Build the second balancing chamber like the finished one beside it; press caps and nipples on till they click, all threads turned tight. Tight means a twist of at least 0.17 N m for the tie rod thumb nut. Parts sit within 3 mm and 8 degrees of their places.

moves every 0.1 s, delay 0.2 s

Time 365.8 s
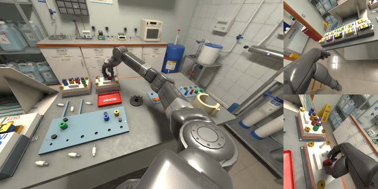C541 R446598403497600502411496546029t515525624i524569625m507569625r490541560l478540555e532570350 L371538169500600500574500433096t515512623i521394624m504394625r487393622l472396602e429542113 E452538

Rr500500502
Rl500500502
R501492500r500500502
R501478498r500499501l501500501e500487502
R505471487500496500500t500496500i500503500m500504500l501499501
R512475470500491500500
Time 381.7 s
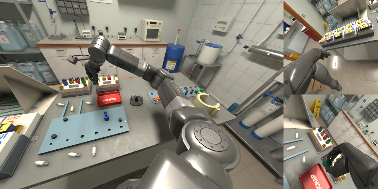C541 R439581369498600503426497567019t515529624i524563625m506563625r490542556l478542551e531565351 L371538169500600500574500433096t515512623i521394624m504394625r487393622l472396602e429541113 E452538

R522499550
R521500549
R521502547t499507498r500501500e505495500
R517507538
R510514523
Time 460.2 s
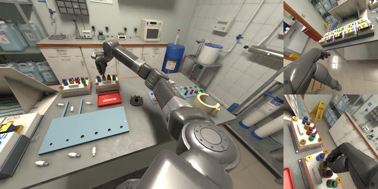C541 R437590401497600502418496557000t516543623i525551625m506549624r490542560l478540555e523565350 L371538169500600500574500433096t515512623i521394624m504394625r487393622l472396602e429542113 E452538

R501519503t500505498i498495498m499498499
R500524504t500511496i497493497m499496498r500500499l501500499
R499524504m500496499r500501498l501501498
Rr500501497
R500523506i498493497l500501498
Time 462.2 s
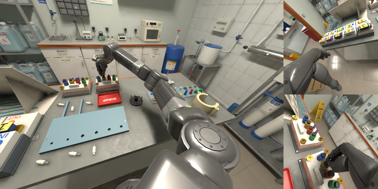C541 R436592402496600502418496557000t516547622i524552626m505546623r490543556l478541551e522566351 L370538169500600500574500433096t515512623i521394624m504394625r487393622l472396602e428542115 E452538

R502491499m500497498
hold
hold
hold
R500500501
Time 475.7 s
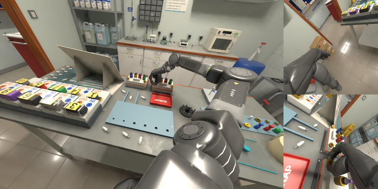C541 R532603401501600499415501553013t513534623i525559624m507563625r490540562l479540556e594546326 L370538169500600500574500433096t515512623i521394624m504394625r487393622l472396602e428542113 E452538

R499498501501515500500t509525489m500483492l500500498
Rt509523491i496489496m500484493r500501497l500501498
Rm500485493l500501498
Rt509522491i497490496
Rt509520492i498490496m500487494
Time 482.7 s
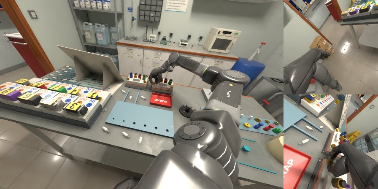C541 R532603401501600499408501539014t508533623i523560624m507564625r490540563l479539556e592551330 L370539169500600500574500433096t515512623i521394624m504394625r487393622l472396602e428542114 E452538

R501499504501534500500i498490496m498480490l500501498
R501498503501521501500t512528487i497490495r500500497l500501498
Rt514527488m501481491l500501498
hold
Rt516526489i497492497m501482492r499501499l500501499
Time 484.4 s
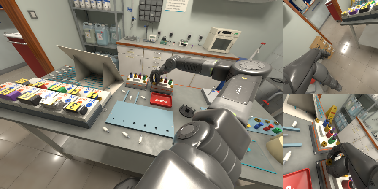C541 R531603401500600500441501581027t512526624i525567625m506568625r490539561l479539554e595539324 L370539169500600500574500433096t515512623i521394624m504394625r487393622l472396602e428542113 E452538

R499500501500491500500l501499503
R500500501500477500500r500500503l500500502
R500500501500467500500t501500500
R499500500500459500500l500500501
R498500500500452500500
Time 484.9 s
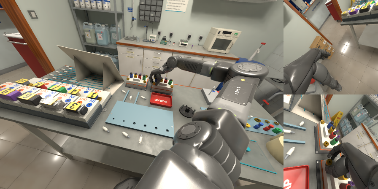C541 R532602401500600500426500567028t514525625i524568625m506569625r490540566l479539559e595541325 L370539169500600500574500433096t515512623i521394624m504394625r487393622l472396602e428542114 E452538

R498499501500446500500
R499500501500444500500r500500499
R500501500500453500500t500505500i500495500m500495500e455533530
R500500499500475499500
Rt500505500i500495500m500495500
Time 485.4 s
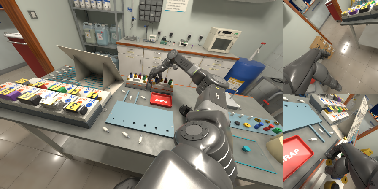C541 R531603401499600500401499485028t515525624i524568625m506568625r490540566l479539560e584561336 L370538169500600500574500433096t515512623i521394624m504394625r487393622l472396602e428542113 E452538

R501500499500500499500t500499500i500495500m500495500
R501500500500512500500t501509497i499496498m500496498l500500499
R501500501500533499500t503524491i498489496m499489495r500500498l500500497
R501499500500550499500t504533485i497486494m499486492r500500497l501500497
R500498499500556500500t505534484i497483493m499484492r500500497
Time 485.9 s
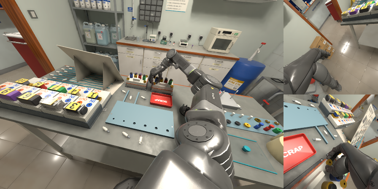C541 R532603401500600500401500483016t515531624i524561625m506562625r490540566l479539559e579563339 L370538169500600500574500433096t515512623i521394624m504394625r487393622l472396602e428542113 E452538

R500498500501554501500t509538480i496480491m499480489r500500497l501501497
R500498502501546500500t514536481m499478489r500500497
R500498502501539500500t517534483i497483493m502480490r500500497l500500498
R500498502501534500500t519531485i497485494m505485493r500500497l500500498
R500498501501521500500t520528487i497486494m500486493l500500498
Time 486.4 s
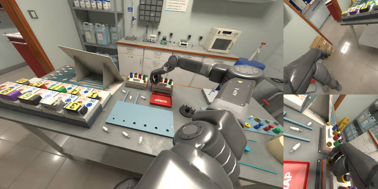C541 R532603401501600499424501565008t504537621i524559624m503560624r490540561l479540555e595544325 L370539169500600500574500433096t515512623i521394624m504394625r487393622l472396602e428542113 E452538

R500498500t520524490i496488495m497487494r500501497l500501498
R500498501500502500500t520520492i496491496m498489495l500501498
Rt518517494i496492497m500490496
Rt514516495m500488495r499501499
Rt506508498i498495499m500494498
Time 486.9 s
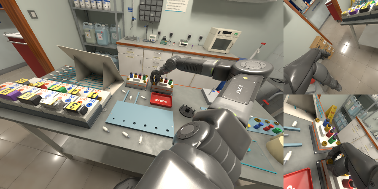C541 R532603401500600499442501582011t510535622i525559624m505563625r491541557l479541552e595538324 L370539169500600500574500433096t515512623i521394624m504394625r487393622l472396602e428542114 E452538

Rt497501500i501499500m500499500r500500501l500500501
Rt498500499i501500499m500501500
R500499502t499500499i500501499m500502500
Rt500499499i500502499m500502499
Rt500498500i500503500m500503500
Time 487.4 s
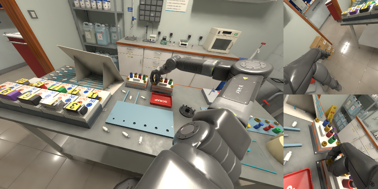C541 R532603401500600499442501582015t509533623i526560624m505564625r490541558l478541552e595538324 L370539169500600500574500433096t515512623i521394624m504394625r487393622l472396602e428542113 E452538

Rt503493501i499506501m501504500r500500502l501499502
Rt504494501i498507501m501502500r500500504l501498503
Rt504495501m501501500l501498503
Rt503498501i499501500r500500503l500498503
Rr499500503l500500502
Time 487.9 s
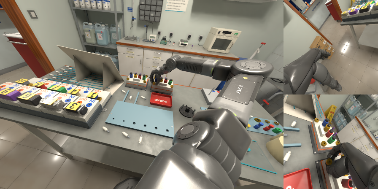C541 R532602401500600500443500582027t512527623i525568625m506568625r491540560l479539555e595538324 L370538169500600500574500433096t515512623i521394624m504394625r487393622l472396602e428542113 E452538

R498500501i500499500r499500504l500500502
Rt501500500r499500505
Rl500500502
R499500501r500500501
hold
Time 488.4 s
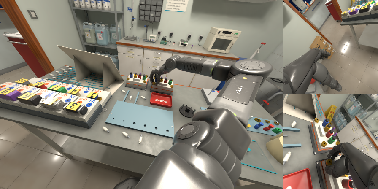C541 R531602401500600500443500582028t515525624i524568625m506568625r490540566l479539558e595539324 L370538169500600500574500433096t515512623i521394624m504394625r487393622l472396602e428542113 E452538

hold
hold
Re501503500
Re504511499
Re505516499
Re504517500
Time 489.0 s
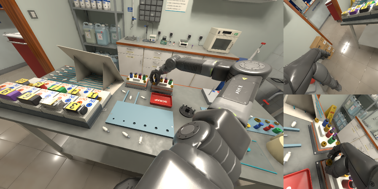C541 R531602401500600500443500582028t515525624i524568625m506568625r490540567l478539559e595539324 L370539169500600500574500433096t515512623i521394624m504394625r487393622l472396602e428542113 E452538

Re503514500
Re502512500
Re502512500
Re502513500
hold
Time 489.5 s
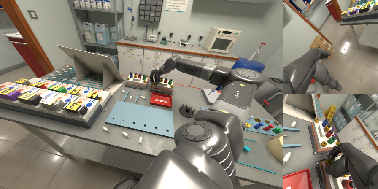C541 R531602401500600500443500582028t515525624i524568625m506568625r490540567l478539559e597547324 L370538169500600500574500433096t515512623i521394624m504394625r487393622l472396602e428542113 E452538

Re501509500
Re501510500
Re501511500
hold
Re501508500
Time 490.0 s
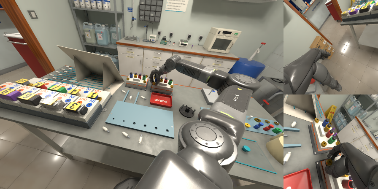C541 R531602401500600500443500582028t515525624i524568625m506568625r490540567l478539559e597552324 L370539169500600500574500433096t515512623i521394624m504394625r487393622l472396602e428542113 E452538

Re502511500
hold
Re500507501
Re500509500 Le501499500
hold
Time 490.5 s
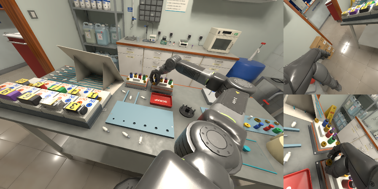C541 R531602401500600500443500582028t515525624i524568625m506568625r490540567l478539559e598557324 L370538169500600500574500433096t515512623i521394624m504394625r487393622l472396602e428542113 E452538

Re500509500 Le502497499
hold
Re499511500 Le500500500
hold
Re498510500
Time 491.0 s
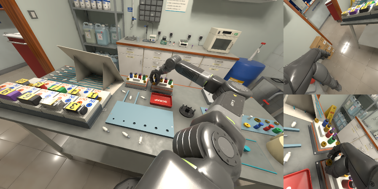C541 R531602401500600500443500582028t515525624i524568625m506568625r490540567l478539559e597561324 L370539169500600500574500433096t515512623i521394624m504394625r487393622l472396602e428542113 E452538

hold
hold
hold
hold
R499484500
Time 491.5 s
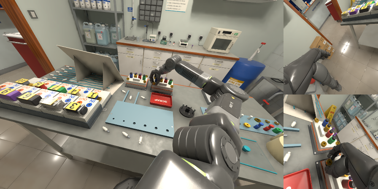C541 R531602401500600500443500582028t515525624i524568625m506568625r490540567l478539559e597564324 L370538169500600500574500433096t515512623i521394624m504394625r487393622l472396602e428542113 E452538

R500469501
R507461504500497500500
R516464507500493500500
R525475511500487500500
R532489514500482500500
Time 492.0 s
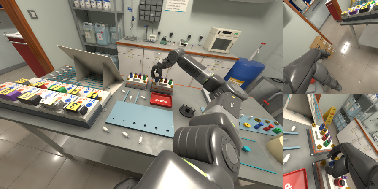C541 R534590402500600500440500580028t515525624i524568625m506568625r490540567l478539559e596563325 L370539169500600500574500433096t515512623i521394624m504394625r487393622l472396602e428542113 E452538

R537498516500480500500
R538500517500479500500
R539500516500479499500
R538500516501480499500
R535501515501481499500
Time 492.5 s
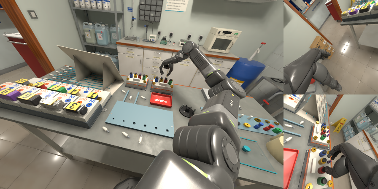C541 R552586409499600499417500557028t515525624i524568625m506568625r490540567l478539559e594561327 L370538169500600500574500433096t515512623i521394624m504394625r487393622l472396602e428542113 E452538

R531503513500482500500
R523508509500487500500
R514515506501493499500
R508514503
hold
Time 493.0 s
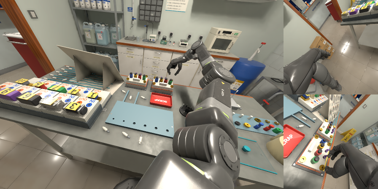C541 R568588415499600500405499530028t515525624i524568625m506568625r490540567l478539559e583552336 L370538169500600500574500433096t515512623i521394624m504394625r487393622l472396602e428542113 E452538

hold
hold
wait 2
R499512500
R498523500
R499527500
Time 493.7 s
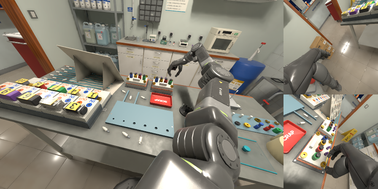C541 R569591415500600500404500529028t515525624i524568625m506568625r490540567l478539559e582552337 L370538169500600500574500433096t515512623i521394624m504394625r487393622l472396602e428542113 E452538

R499523500t500502500i500499500m500498500
R500514499t500504500i500496500m500496500
Rt500504500
R499499499500501500500t500504500i500496500m500496500
R499499499499504500500t500504500i500496500m500496500
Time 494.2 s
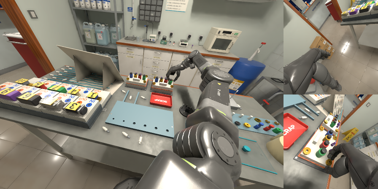C541 R569603415500600500404500529025t515527624i524567625m506567625r490540567l478539559e584555336 L370538169500600500574500433096t515512623i521394624m504394625r487393622l472396602e428542113 E452538

R499500499499517500500i500496500m500496500
R499500500500530500500t500499500i500499500m501500500e532518473
R500499500500539500500t502514495i499495498m500494497r500500498l501501499
R500499500500543500500t504529488i497488495m499486493r500500497l501501498e526521471
R499499500501545500500t505538481i497482492m499480490l501501497
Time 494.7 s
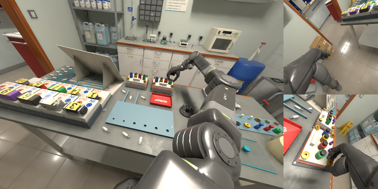C541 R569602415500600499413501550017t515530624i524561625m506564626r490540567l478539559e592558330 L370538169500600500574500433096t515512623i521394624m504394625r487393622l472396602e428542113 E452538

R499498501501546500500t505535483r500500497
R499498501500546500500r500500497l500500498e507501490
R499498501500543500500i495483493m497480490r500500497l500500498
R499498501501527500500t506533484i495485494m497481491r500500497l500500498
Rt507530486i496487495m499483492r500500497l500501498
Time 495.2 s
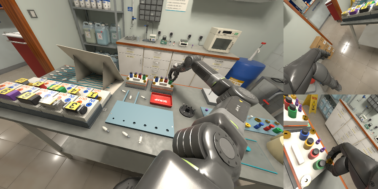C541 R569603415500600500474500597012t514534623i526559624m508563625r490540562l479540556e601564319 L370538169500600500574500433096t515512623i521394624m504394625r487393622l472396602e428542113 E452538

Rt507528487i497487495m502486493l500501498
R501498501t506526489i497488495m500486494r500501497l500501498
Rt505523491i497489496m499488495
Rt502512496i499495498m500494497r500500499
R500498501499501500500t500500499i501500500m501500500r500499502l500500501
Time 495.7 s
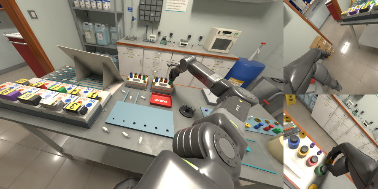C541 R569603415500600501497499600012t514534623i524560624m506562625r490540558l478541552e601564319 L370539169500600500574500433096t515512623i521394624m504394625r487393622l472396602e428542113 E452538

Rt500499500i500501500m501501500
Rt500499500i500501500m500501500
R500499501t500499500i499502500m500502500
Rt500498500i500503500m500503500
Rt501494500i499506500m500504500r500500502l500500502
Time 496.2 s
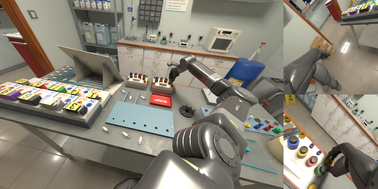C541 R569603415500600500498500600018t513531624i525563625m506564625r490540559l478541553e601564319 L370539169500600500574500433096t515512623i521394624m504394625r487393622l472396602e428542113 E452538

Ri499506500
Rt501496501i499503500r500500502l501498503
Rt501499501r500500502l501498504
Rr500500502l500500503
R498499501r500500502l500500502
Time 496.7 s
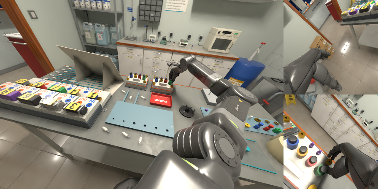C541 R569603415500600500498500600029t514525624i524569625m506568625r490540561l478540556e601564320 L370539169500600500574500433096t515512623i521394624m504394625r487393622l472396602e428542113 E452538

Rr500500502l500500502
Rr500500502
hold
Rr500501501
Rr500501501l501500500
R499500500500496500500
R499500500500481500500
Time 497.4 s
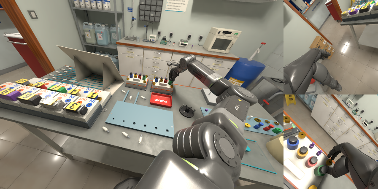C541 R569603415500600500498500600028t515525625i524568625m506568625r490540565l478539559e601564320 L370539169500600500574500433096t515512623i521394624m504394625r487393622l472396602e428542113 E452538

R499499500500465500500e499504501
R500499501500458500500
R499499501500456500500
R499499501500457500500
R498500500500457500500
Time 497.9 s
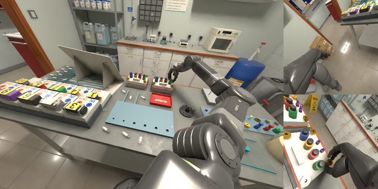C541 R569602415500600499458501591028t515525625i524568625m506568625r490540566l479539559e600564321 L370538169500600500574500433096t515512623i521394624m504394625r487393622l472396602e428542113 E452538

R498500500500459500500
R499499500501462500500t500502500m500499500
R500498500501474500500t500506500i500495500m500496500
Ri500491500m500495500
R500499499t500505500i500496500m500495500
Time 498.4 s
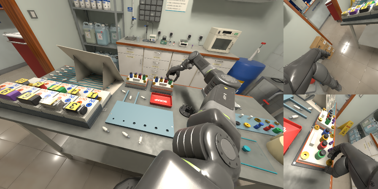C541 R569603415500600499408501539028t515526625i524568625m506568625r490540566l479539559e587556334 L370538169500600500574500433096t515512623i521394624m504394625r487393622l472396602e428542113 E452538

R500499499500501500500t500500499i500496500m500495500
R499500499500512500500t501507498m500498499
R499500500500527500500t503522492i498491497m500491495r500500498l500500498
R500499500500537500500t505536484i497485494m499485492r500500497
R500499500500542500500t506537482i497484493m499482491l501500497e527523471
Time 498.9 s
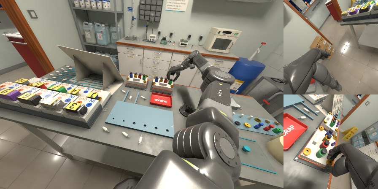C541 R569602415500600499407500535017t515530624i524561625m506563625r490540566l479539559e587556334 L370538169500600500574500433096t515512623i521394624m504394625r487393622l472396602e428542113 E452538

R499498501501544500500t506527488i498488495m499485493r500500497
R499498502501546500500t508529487i497486494m499483492r500500497l501500498
R499498502500547500500t510531485i497486494m499482491l500500498
R500498502500546500500t510530486m500483492r500500497l500500498e503499496
R501498502501532500500t511528487i498488495l500500498
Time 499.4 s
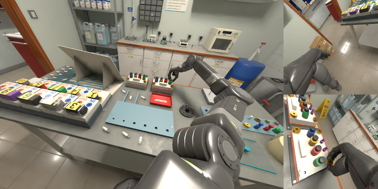C541 R569603415500600500454500589012t510535623i524559624m506563625r490540562l479539556e600565320 L370538169500600500574500433096t515512623i521394624m504394625r487393622l472396602e428542113 E452538

R502498502501514500500t513526489i498489496m500484493r500501497l500501498
Rt515525490i498492497m499485493l500501498
R502498501499502499500t515523491i497493497l500501498
Rt515521492i497494497m498486494r499501498
Rt515520492m498487494l500501499
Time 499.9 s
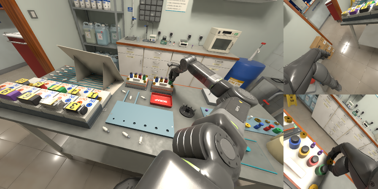C541 R569603415499600501497499600011t508535623i525558624m507564625r490541558l479540553e601565319 L370538169500600500574500433096t515512623i521394624m504394625r487393622l472396602e428542113 E452538

Rt509512497i498496499m499492497r500501500
R501498502t501502500i500499500m501499500r501500501l500500501
Rt499499500i501500500m501501500
Ri500501500m501502500
Rt500499499i500502499m501502499
